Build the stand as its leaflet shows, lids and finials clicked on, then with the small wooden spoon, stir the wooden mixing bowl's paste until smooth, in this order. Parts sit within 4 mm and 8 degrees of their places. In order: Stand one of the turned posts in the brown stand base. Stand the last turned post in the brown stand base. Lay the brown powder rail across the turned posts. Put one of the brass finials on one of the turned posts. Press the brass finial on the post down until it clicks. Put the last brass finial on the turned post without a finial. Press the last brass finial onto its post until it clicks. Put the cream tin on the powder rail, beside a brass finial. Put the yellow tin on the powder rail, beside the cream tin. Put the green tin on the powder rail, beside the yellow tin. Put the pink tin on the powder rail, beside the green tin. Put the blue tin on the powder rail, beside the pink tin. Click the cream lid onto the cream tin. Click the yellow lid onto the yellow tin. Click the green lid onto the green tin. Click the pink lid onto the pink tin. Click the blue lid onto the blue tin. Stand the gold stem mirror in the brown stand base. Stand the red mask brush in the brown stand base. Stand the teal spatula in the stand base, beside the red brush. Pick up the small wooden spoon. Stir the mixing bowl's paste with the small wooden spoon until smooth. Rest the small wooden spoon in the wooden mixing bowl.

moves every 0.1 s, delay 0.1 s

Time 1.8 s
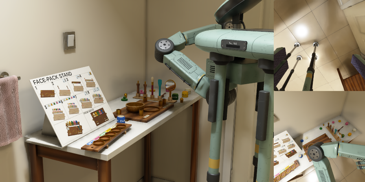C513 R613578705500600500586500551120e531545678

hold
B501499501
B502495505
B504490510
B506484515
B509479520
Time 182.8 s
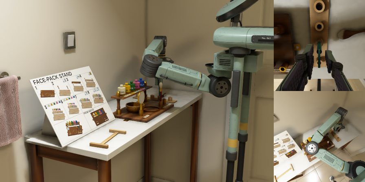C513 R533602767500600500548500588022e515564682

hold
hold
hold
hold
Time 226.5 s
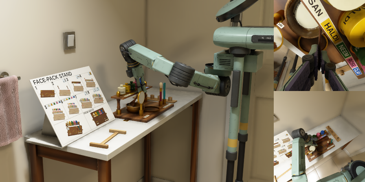C513 R505599700530592524456491590004e546566621

hold
hold
hold
R498504496495497502500
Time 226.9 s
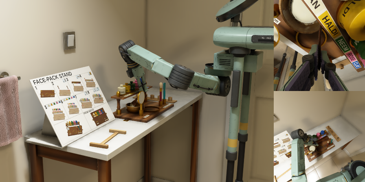C513 R506598700532591526457490590004e546567620

R495507492490494503500
R495506489488493502500
R497504488488493501500
R502501489489492497500
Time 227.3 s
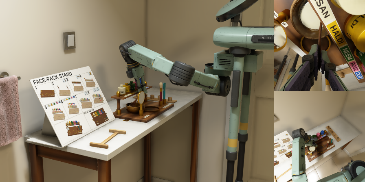C513 R504601696528595515449502586004e546562622

R507499491490491494500
R511497495493492490500
R513496499496494488500e497492507
R512494505501496487500
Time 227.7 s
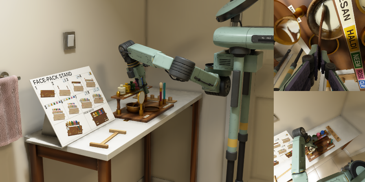C513 R508600694538592508441517579004e546558624

R511493509507499487500
R506494511513505492500
R501496512518509499500
R496499511518511507500
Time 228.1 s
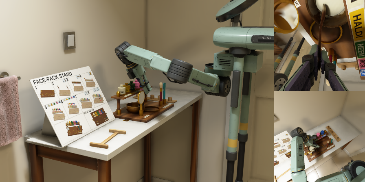C513 R511597698549585520447510584004e544563623

R493502508515510512500
R489505505508507514500
R487507501500503514500
R487507496494498512500e506488499
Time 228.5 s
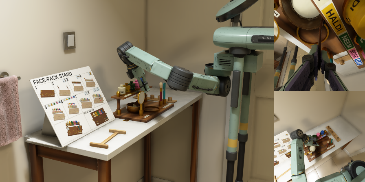C513 R507599700536590526457491590004e545569621

R490505492490495508500
R495503489488493504500
R499502488488492500500
R504500488488491496500
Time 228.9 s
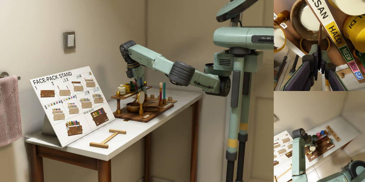C513 R504601696527595515449501586004e547562622

R508499491490491493500
R511497495493492490500
R512496499496494488500
R512494504501496486500
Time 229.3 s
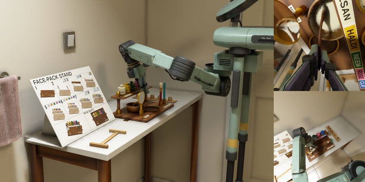C513 R508600694538592508441517579004e546558624

R510493509507500487500
R506494512514505493500
R501496512518509500500e499518493
R497499510518510507500e502518491
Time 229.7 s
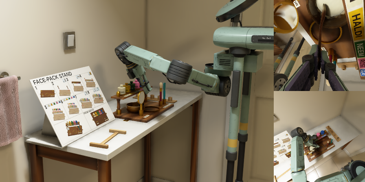C513 R511597698548585520447510584004e544564623

R493502509515510511500
R489505505508507514500
R486507501500503515500
R487506496494498512500
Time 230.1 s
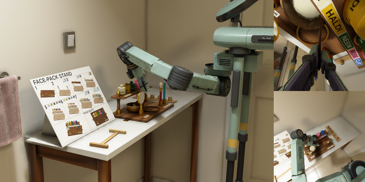C513 R507599700536590526457491590004e545568621

R490505492490495508500
R495503489488493503500
R499502488488492500500
R504501489488491496500
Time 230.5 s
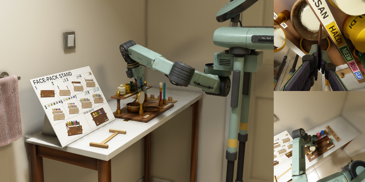C513 R504601696528595515449501586004e546562622

R508499491490491493500
R511497495493492490500
R512496499496494488500
R512494504501497487500
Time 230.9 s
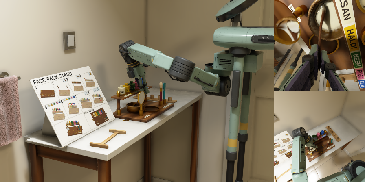C513 R509600694538592508441517579004e546558624

R510493509507500488500e494506502
R506494511513504493500
R501496512518509499500
R496499510518511506500
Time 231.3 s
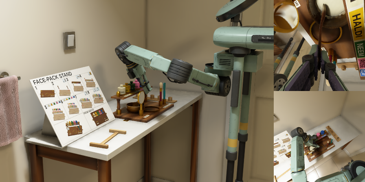C513 R511597698548585520447510584004e544564623

R493502509515511511500
R490505505507506514500
R488506500500502513500
R491504498497499509500
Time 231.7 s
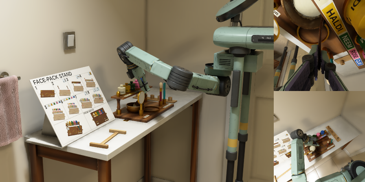C513 R507599700536590526456492589004e545568621

hold
hold
hold
R505498500501500495500
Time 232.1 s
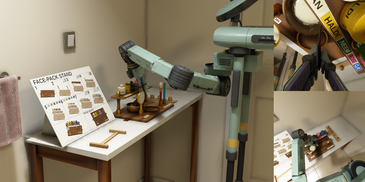C513 R506599700533591524455492589004e545568621

R510496500501499490500
R510495497496496488500e499492504
R508496494491493489500
R505499492487491493500
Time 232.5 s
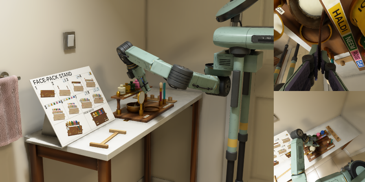C513 R510598699544587522450503587004e545565622

R502502491486491497500
R497504492488495502500
R493505493491498507500
R491505496496502510500
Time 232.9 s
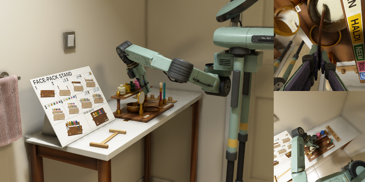C513 R509599695542590511443516581004e545559624

R491504498501504510500
R492503502505505508500
R494501504506505506500
R496500507508506504500
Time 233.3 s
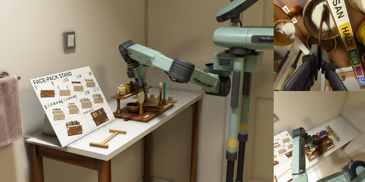C513 R506600696531594513447506584004e546561622

R500499508508506502500
R503498507508504499500
R505496505506503496500
R506496503503501494500
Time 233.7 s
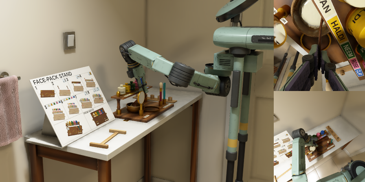C513 R507599698533592521452497588004e546565621

R507497501500499493500e499497502
R506498498497497494500
R504499496495496496500
R501500496494496498500
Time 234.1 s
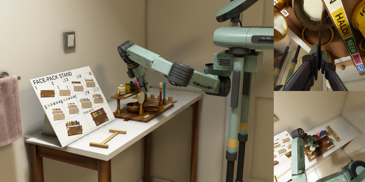C513 R509598698539590519449504586004e545563622

R499502496494496500500
R498502497496498502500
R497502498498500503500
R497501499499501503500
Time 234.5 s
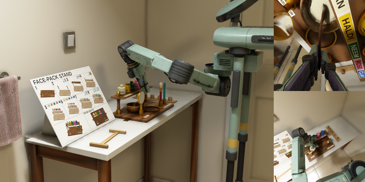C513 R508599697537591515447508584004e546561623

R497501500500501503500
R497501500501501503500
R497501501502501503500
R498501502503502502500
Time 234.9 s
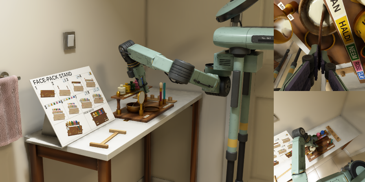C513 R507600697534593516448505585004e546562622

R499500503503503502500
R500499504505503501500
R502498504505503499500
R504497503505502496500
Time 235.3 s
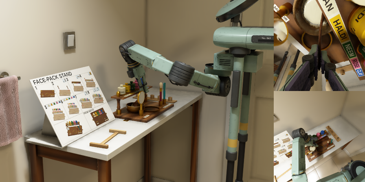C513 R507599698534592520451499587004e546564621

R506497503503501494500
R506497500499498492500
R506498497495496492500
R504499495492494495500
